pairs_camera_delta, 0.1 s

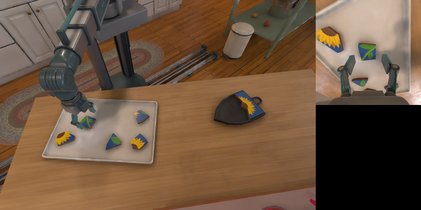R -293 54 671, 1 57 82, 38 -77 52, 71. Camera 627, -1 -57 -82

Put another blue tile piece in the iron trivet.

position x=+2 y=+6 z=+6 grip=-11
